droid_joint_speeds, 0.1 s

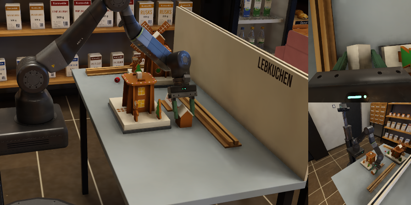R joints 1 54 78 -33 53 112, 635 -163 45, -1 -44 -90, -100 3 0, 61. Torso joints 426. Base. Camera -9 -1570 775, 31 86 -40, 95 -32 4

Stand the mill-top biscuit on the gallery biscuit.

[0.00, 0.00, 0.00, 0.00, 0.00, 0.00, 0.46, 0.000, 0.000, 0.000, 0.00]
